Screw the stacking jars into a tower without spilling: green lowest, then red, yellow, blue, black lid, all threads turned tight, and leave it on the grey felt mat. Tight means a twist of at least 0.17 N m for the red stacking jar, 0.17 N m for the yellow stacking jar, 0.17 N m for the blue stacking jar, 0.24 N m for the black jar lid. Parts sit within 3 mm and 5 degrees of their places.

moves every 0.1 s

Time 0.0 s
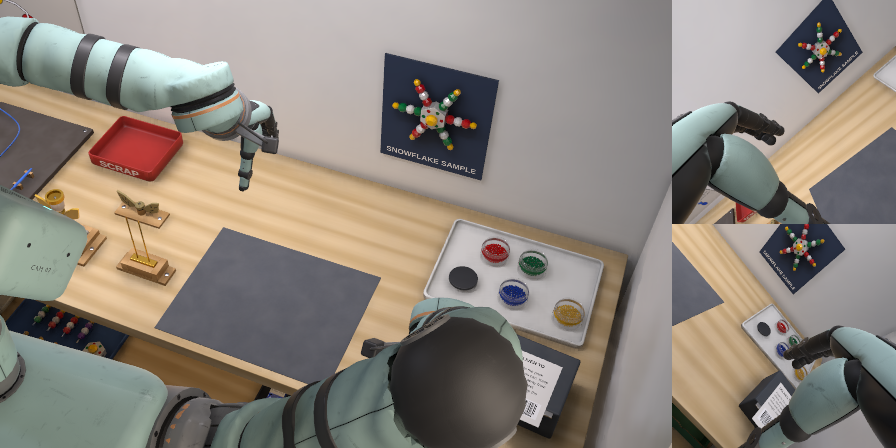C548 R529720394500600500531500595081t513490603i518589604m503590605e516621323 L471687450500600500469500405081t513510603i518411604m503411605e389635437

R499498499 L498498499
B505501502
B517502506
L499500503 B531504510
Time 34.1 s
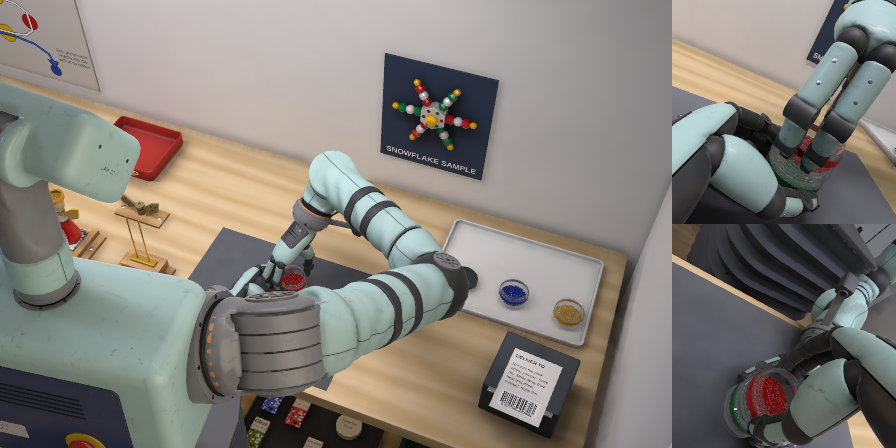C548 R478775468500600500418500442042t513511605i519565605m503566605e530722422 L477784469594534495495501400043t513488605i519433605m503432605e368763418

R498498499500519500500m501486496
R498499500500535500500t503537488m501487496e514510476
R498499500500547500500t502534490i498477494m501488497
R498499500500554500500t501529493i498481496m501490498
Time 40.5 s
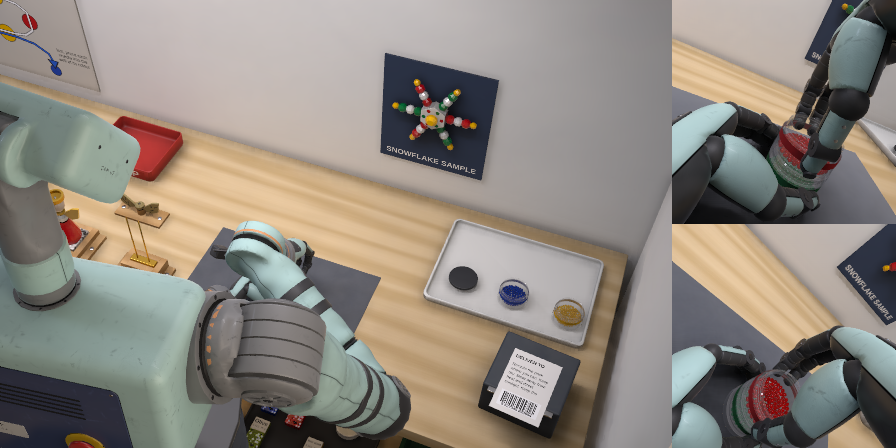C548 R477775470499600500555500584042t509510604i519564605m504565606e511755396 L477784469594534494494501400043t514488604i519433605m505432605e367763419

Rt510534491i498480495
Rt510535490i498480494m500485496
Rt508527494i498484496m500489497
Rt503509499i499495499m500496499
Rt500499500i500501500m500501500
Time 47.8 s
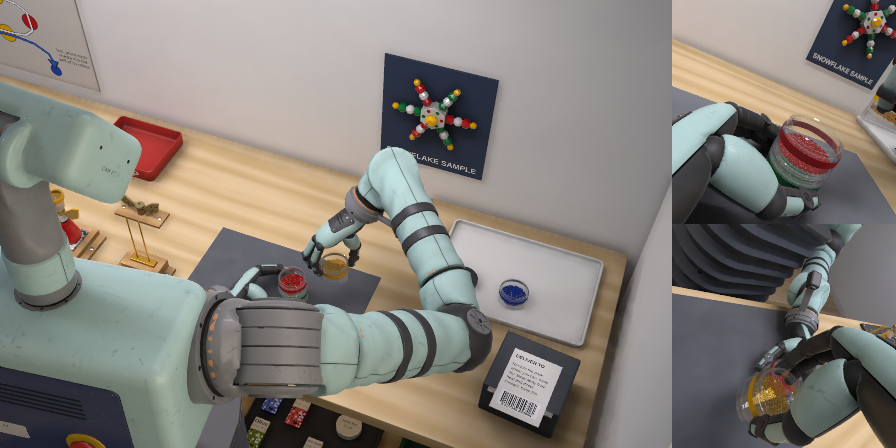C548 R492763467500600500406500467042t512511604i518565605m503566606e537729406 L477784469594534495495501400043t514488604i519433605m505432605e368764418

R447505504500455500500t502529493i499483496e467497551
R461505503500465500500t502527494i499484497m500489498e471497537
R476503502500477500500t502526494i499485497m500490497
R489501500t502525495m501490498 Lt501463487i499525494
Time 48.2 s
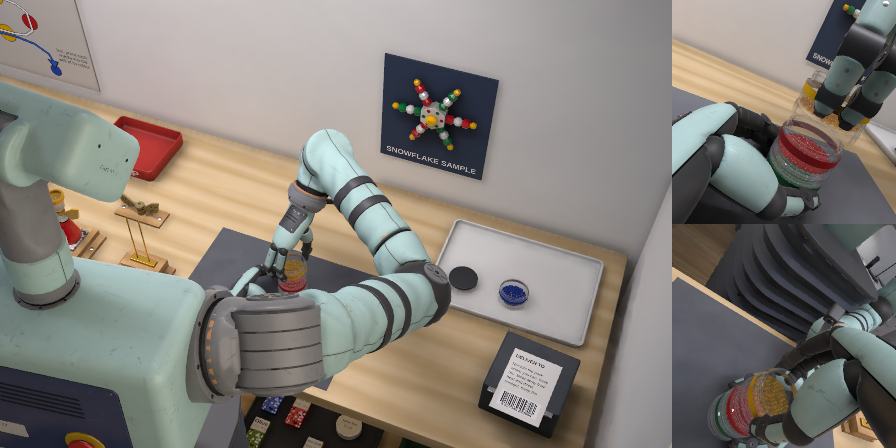C548 R478766469500600500431500428042t512511604i518565605m503566606e525727423 L477784469594534495495501400043t514488604i519433605m505432605e368763418

R497499499500498500500t502524495i499486497
hold
hold
Rt503526494i499485497
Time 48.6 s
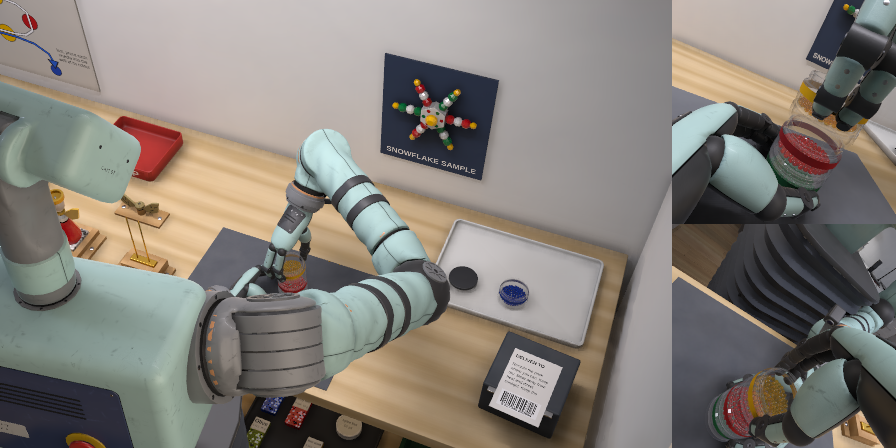C548 R478766468500600500431500428042t512511604i518565605m504567606e524727424 L477784469594534495495501400043t514488604i519433605m505432605e368763418

hold
hold
Rt502528493i499484496m500489497
hold
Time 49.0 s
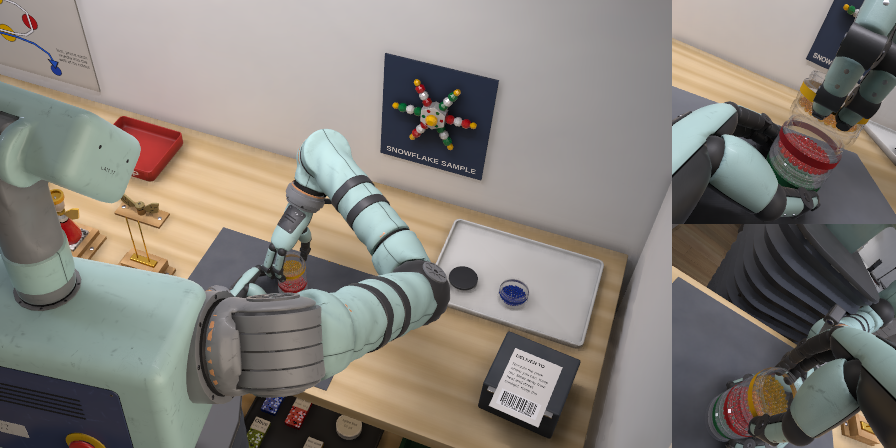C548 R478766468500600500431500428042t513511604i518565605m504566606e524727424 L477784469594534495495501400043t514488604i519433605m505432605e368763418

hold
hold
hold
hold
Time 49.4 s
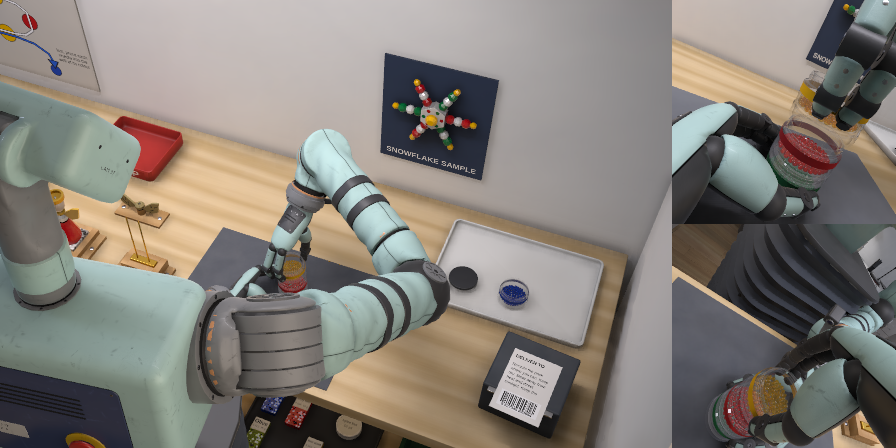C548 R478766468500600500431500428042t513511604i518565605m504566606e524727424 L477784469594534495495501400043t514488604i519433605m505432605e368763418

R500501499
R501503499500500501500
R500504499 Lt503463487
R499505500501502500500
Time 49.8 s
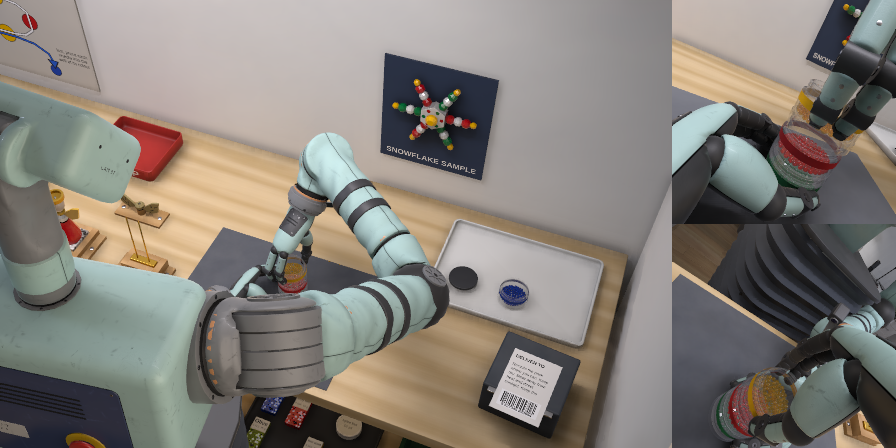C548 R478768468499600500430500428042t513511604i518565605m504566605e524728423 L477784469594534495495501400043t514488604i519433605m505432605e368763418

R499503500501515500500
R498501498500531500500
R498501498499545500500e509521467
R498501499500554500500
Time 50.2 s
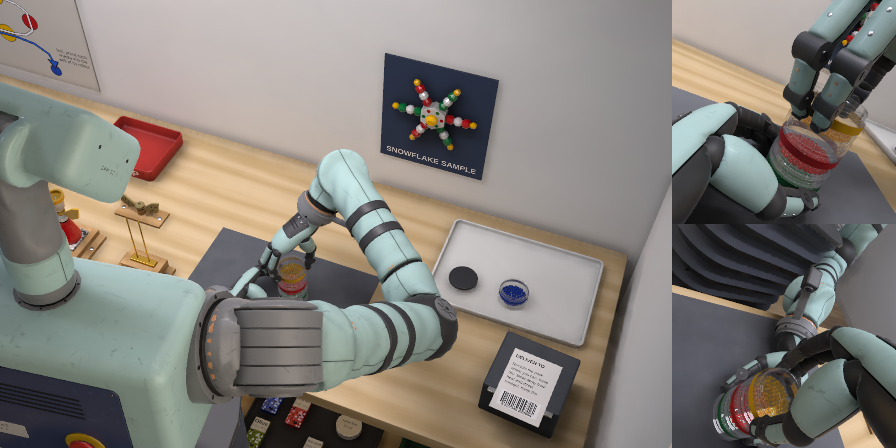C548 R478768468500600500404500473042t512511604i518565605m504566605e527734414 L477784469594534495494501400043t514488604i519433605m505432605e368763418

R498501499500557500500e506525456
R498501500500558500500
R499501500500559501500t504529493i499484497e496523459
R499501500501559501500e488524463
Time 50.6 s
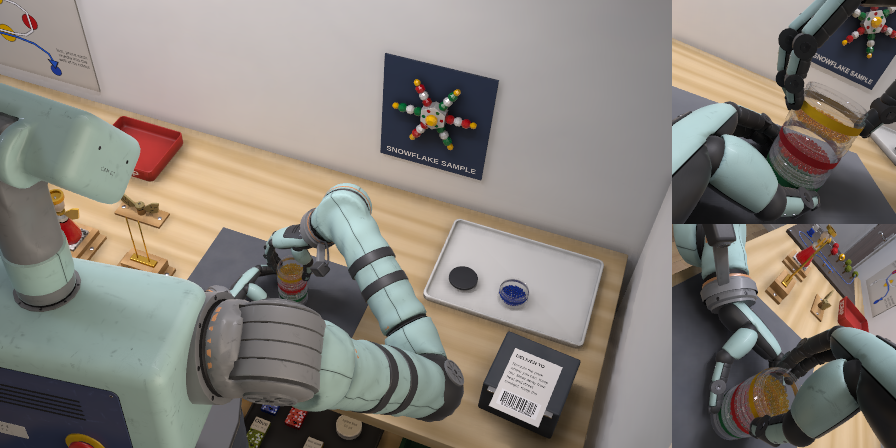C548 R477768468500600499418500557042t512511604i518565605m504567605e528744397 L477784469594534495494501400043t514488604i519433605m505432605e368764418

R499501500501558500500e480525472
R498501501500558500500
R499501501500559500500e457529489
R499501501501558500500
